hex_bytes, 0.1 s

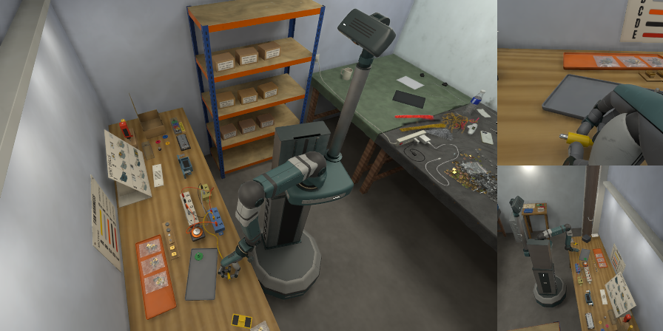R -99 1283 421, -1 80 -60, -100 1 3, 3, tips 18 33 106, 18 58 108, 6 44 67. Base. Camera 1311, 0 75 67, 100 0 0

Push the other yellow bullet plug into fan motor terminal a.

80C7FE85780482F800FE9800800800800800800800800800800800800
